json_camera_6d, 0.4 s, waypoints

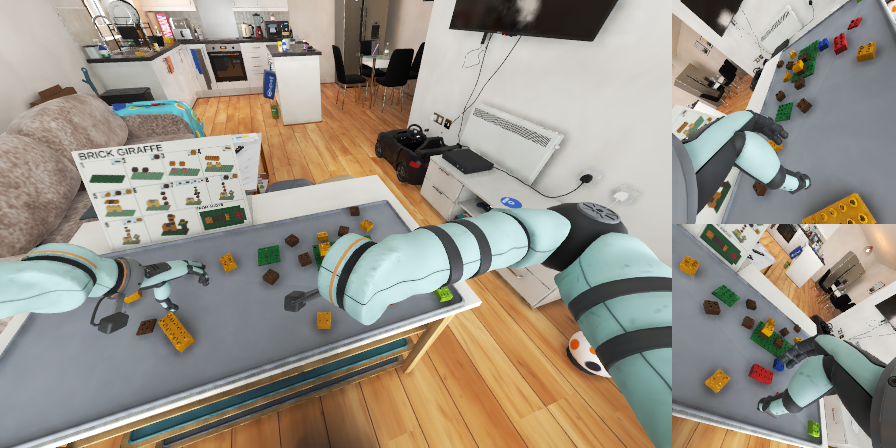R 15 116 424, 1 73 68, 0 -68 73, 55, tips 13 5 105, 18 73 106, 3 74 105. L -307 145 475, 0 73 69, -50 60 -63, 56, tips 13 -5 105, 18 -73 105, 4 -73 105. Base. Head 0 31. Camera 550, 0 -73 -68
{"right": {"position": [0.015, 0.116, 0.424], "rotation": [-1.000, 0.005, 0.005, 0.000, -0.683, 0.731], "gripper": 0.055, "thumb": [0.013, 0.005, 0.105], "index": [0.018, 0.073, 0.106], "middle": [0.003, 0.074, 0.105]}, "left": {"position": [-0.307, 0.145, 0.475], "rotation": [0.868, 0.341, -0.360, -0.496, 0.595, -0.632], "gripper": 0.056, "thumb": [0.013, -0.005, 0.105], "index": [0.018, -0.073, 0.105], "middle": [0.004, -0.073, 0.105]}, "base": [0.000, 0.000, 0.000], "head": [-0.002, 0.549]}

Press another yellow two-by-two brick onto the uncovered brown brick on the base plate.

{"right": {"position": [-0.033, 0.193, 0.504], "rotation": [-1.000, 0.002, -0.002, -0.003, -0.684, 0.730], "gripper": 0.056, "thumb": [0.013, 0.005, 0.105], "index": [0.018, 0.074, 0.106], "middle": [0.003, 0.074, 0.105]}, "left": {"position": [-0.372, 0.171, 0.441], "rotation": [0.793, 0.415, -0.445, -0.609, 0.546, -0.575], "gripper": 0.055, "thumb": [0.013, -0.005, 0.105], "index": [0.019, -0.073, 0.105], "middle": [0.004, -0.074, 0.105]}, "base": [0.000, 0.000, 0.000], "head": [-0.002, 0.549]}
